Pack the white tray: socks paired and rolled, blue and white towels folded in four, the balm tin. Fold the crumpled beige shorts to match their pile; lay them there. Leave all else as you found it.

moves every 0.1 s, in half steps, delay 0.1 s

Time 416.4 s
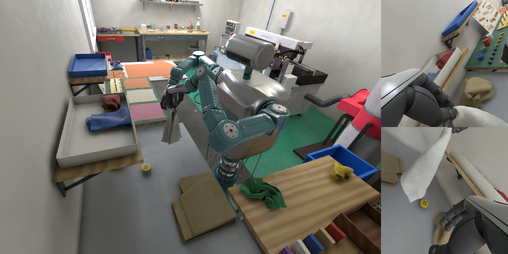C537 R473651502493599488454486412039t515520624i521574625m504574625e521598592 L485612439482598503597518487000t516464625i521451625m507452624e535599369

hold
hold
hold
hold
hold
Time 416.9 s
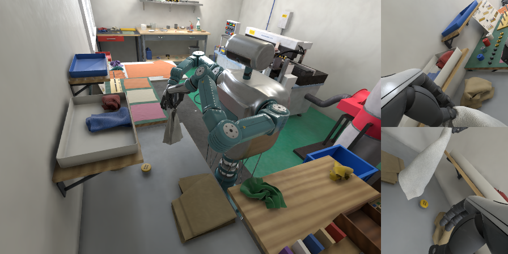C537 R473651502493599488454486412039t515520624i521574625m504574625e521598592 L485612439482598503597518487000t516464625i521451625m507452624e535599369

hold
hold
hold
hold
hold
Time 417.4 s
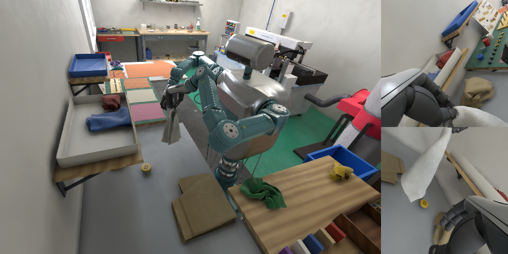C537 R473651502493599488454486412039t515520624i521574625m504574625e521598592 L485612439482598503597518487000t516464625i521451625m507452624e535599369

R496500508500498500500 L486510464499504498500
R489500517500494500500 L471520428499508498500
R488500518500494500500 L466526417500510500500
R488500518500494500500 L469526424501510502500
R489500519500494500500 L474526436500510500500e540522459
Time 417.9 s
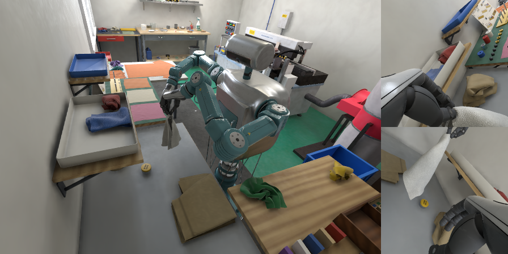C537 R471651505493599488457486411039t515520624i521574625m504574625e522596592 L480616425483599504597517481000t516464625i521451625m507452624e543605359

R487500520500494500500 L476526442500510500500
R488500518500494500500 L479528449500510500500
R487500516500494500500 L480528456500508500500
R487500516500494500500 L483526463500508500500
R488500515500494500500 L485526469498510501500
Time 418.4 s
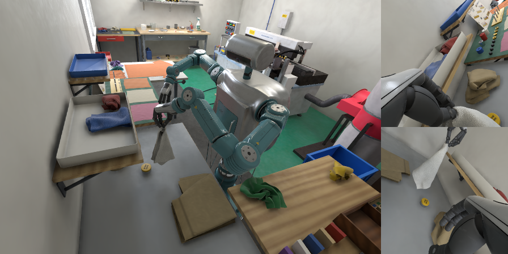C537 R467651509494599487462486409039t515520624i521574625m504574625e523596592 L474623411484599505595517473000t516464625i521451625m507452624e550610353

R489500512500494500500 L487528473498510501500
R488500510500496500500 L488528479500510500500
R488500510500496500500 L492528484500508500500
R488500510500494500500 L495528489500508500500
R488500508500494500500 L496526493500510500500
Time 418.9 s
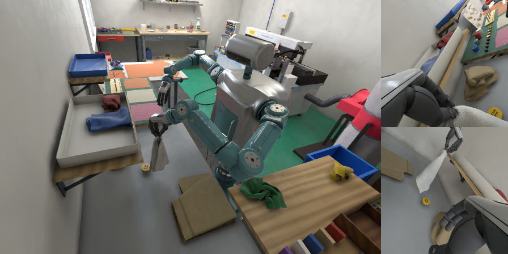C537 R464651513495599487466486407039t515520624i521574625m504574625e522597592 L471631406484598506592517465000t516464625i521451625m507452624e553615351

R489500505500494500500 L498528497500510500500
R489500505502494499500 L502528506
R489502505502494499500 L505528518501502497500
R488502503502492499500 L508528533
R488504503503492501500 L510528544498500497500
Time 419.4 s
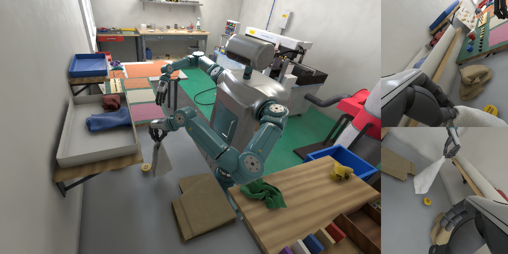C537 R461651514496599487472486405039t515520624i521574625m504574625e520600591 L471638407485599507590516460000t516464625i521451625m507452624e553619352

R488506503503494501500 L513528549498500497500
R488506503502494499500 L513528549
R487508502502494499500 L513528549498502497500
R487508502503492501500 L513528549498502494500
R487510502503492501500 L513528549498502494500
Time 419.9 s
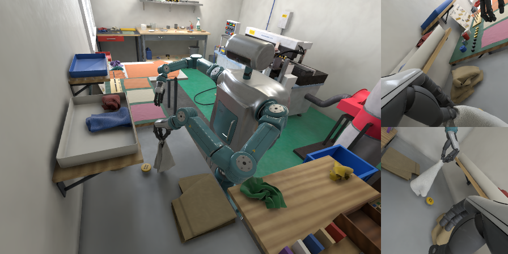C537 R458652515497599488478488403039t515520624i521574625m504574625e517603590 L474645419487599505590514459000t516464625i521451625m507452624e550622356

R487510502500494500500 L513528549498502497500
R486510500502494499500 L513528552498504497500e479508523
R486512500502492499500 L514528553
R484512498503494501500 L514528553498502497500
R486514497503494501500 L514532553498502494500
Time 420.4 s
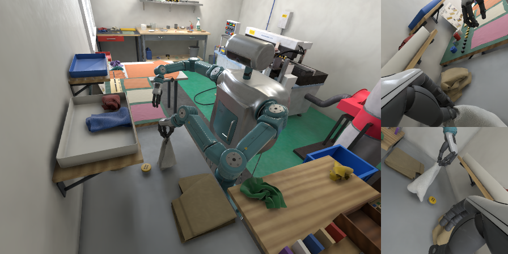C537 R454656515498599490485490402039t515520624i521574625m504574625e512609587 L478654434492600504590509457000t516464625i521451625m507452624e543626364

R487514499502494499500 L513536552498504494500
R487512499502494499500 L513538552498504497500
R492506498 L514540551498504497500
R496502498501498502500 L515542552498506497500
L515544552498506497500
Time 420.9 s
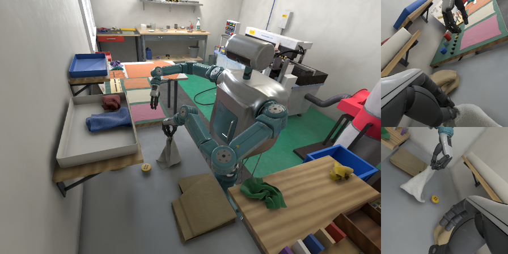C537 R451658515499600491489491401039t515520624i521574625m504574625e509613584 L482664448496600502589504454000t516464625i521451625m507452624e539631373

L513546552498504497500
L511546550498504497500
L513546549498506497500
L515546548499506496500
L512544547499504496500e492514539
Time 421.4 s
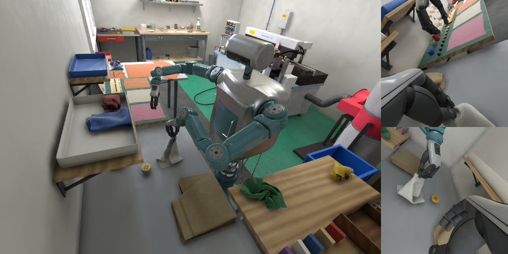C537 R451658514499600492490491401039t515520624i521574625m504574625e509613584 L485676461500600500586500450000t516464625i521451625m507452624e537638384

L511546546497504495500
L511546546498506497500
L513546544498506497500
L513544542498504497500
L509540539498504497500
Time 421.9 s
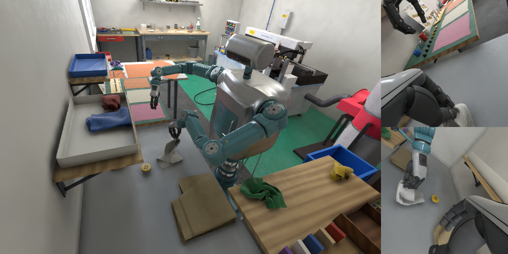C537 R451658514499600492490491401039t515520624i521574625m504574625e509612584 L489688473504600498584496446000t516464625i521451625m507452624e535642395

L510538537498506497500
L508534533498506497500
L508532531499504498500
L507528529499504498500
L509528528499504498500
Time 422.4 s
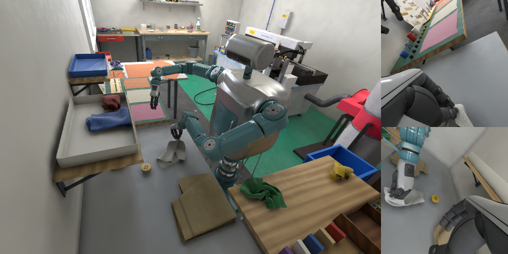C537 R451658514499600492490491401039t515520624i521574625m504574625e509612584 L491698482506600496582492443000t517464625i521451625m507453624e536645404

L508526526499506498500
L507524524499506498500
L505520523499504498500
L506518520499504498500
L503510512
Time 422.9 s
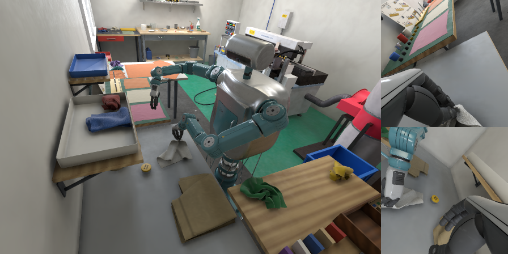C537 R451658514499600492490491401039t515520624i521574625m504574625e509612584 L493704489508599494579490439000t517464625i521451625m507453624e537647410

hold
hold
hold
R502500499 L501500497 B500499500
R502500496 L501500494 B500498500
R503500493 L502500492 B500496500
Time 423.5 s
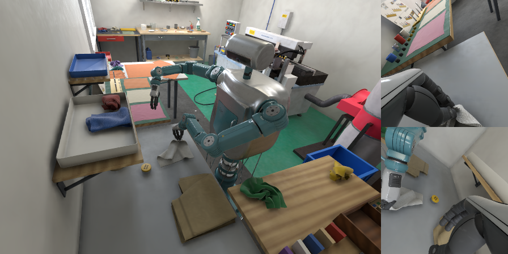C537 R451658514499600492490491401039t515520624i521574625m504574625e509612584 L493705490508599494578490439000t517464625i521451625m507453624e537647411

R504500488 L505500489 B500494500
R506500487 L506500487 B500493500
R506500484 L506500484 B500492500
R508500480 L508500480e499496477 B500490500
R509500477 L510500479 B500489500
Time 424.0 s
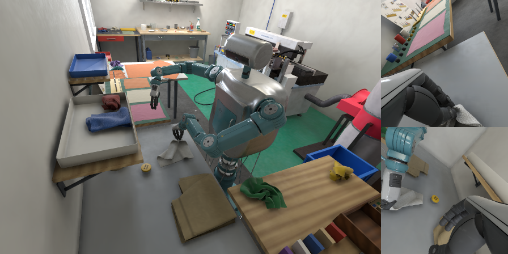C537 R451658514499600492490491401039t515520624i521574625m504574625e506613588 L493705490508599494578490439000t517464625i521451625m507453624e535648410

R509500477 L509502477 B500488500
R510500475 L510502475 B500487500
R512500471 L510500472 B500486500
R512500471 L512500471 B500485500
R512500471 L512500471 B500484500
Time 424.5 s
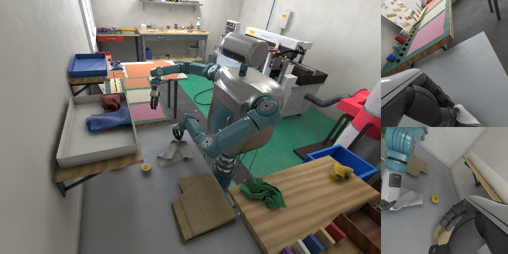C537 R451658514499600492490492401039t515520624i521574625m504574625e502615593 L493705490508599494578490439000t517464625i521451625m507453624e534648409

R512500471 L513500470 B500484500
R512500468 L512500468 B500484500
R512500468 L512500468 B500484500
R512500468 L512500468 B500484500
R512500471 L512500471 B500485500
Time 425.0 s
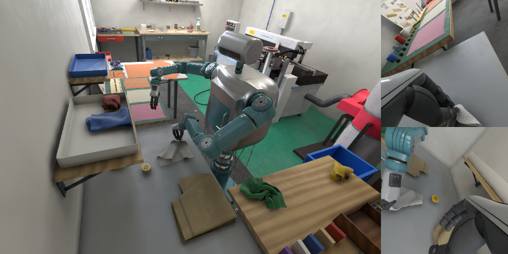C537 R451658514499600492490491401039t515520624i521574625m504574625e495618598 L493705490508599494578490439000t517464625i521451625m507453624e534649409

R512500471 L512500471 B500485500
R512500471 L512500471 B500485500
R511500473e489500491 L510502472 B500486500
R511500476 L510502475e505492475 B500487500
R511500476 L509500477 B500488500
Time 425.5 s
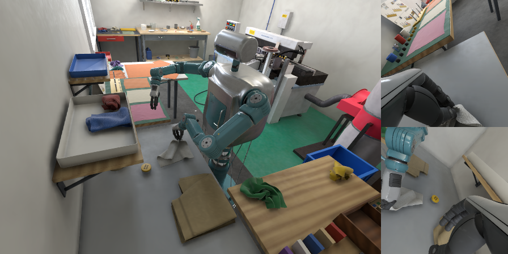C537 R451658514499600492490491401039t515520624i521574625m504574625e489619603 L493705490508599494578490439000t517464625i521451625m507453624e534648409

R509500477 L508498480 B500490501
R507500481 L507500481 B500491501
R506498484 L506500484 B499492500
R506500487 L506500487 B499493499
R505500489 L506500491 B500495500
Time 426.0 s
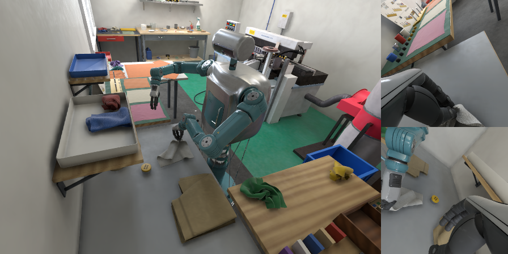C537 R451658514499600492490491401039t515520624i521574625m504574625e486621605 L493705490508599494578490439000t517464625i521451625m507453624e534647409

R503500493 L503500493 B501497500
R501500494 B500498500
L501500497
hold
hold
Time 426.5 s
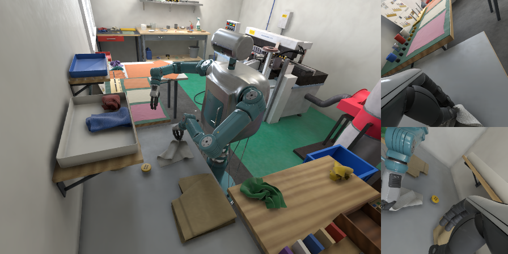C537 R452658514499600491490491401039t515520624i521574625m504574625e485621605 L493705490508599494578490439000t517464625i521451625m507453624e534647409

hold
hold
R500502500e502496499 L500502500e504496502
Re504490499 L500502500e508488504
Re506484498 Le509482506
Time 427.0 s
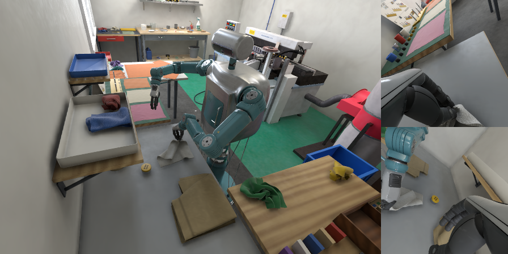C537 R451658514499600491490491401039t515520624i521574625m504574625e485620605 L493705489508599494578490439000t517464625i521451625m507453624e535646410

Re506480498 Le510478508
Re508478497 Le511476509
Re508474497 Le512472511
Re508474497 Le513472513
Re508476497 Le512474511
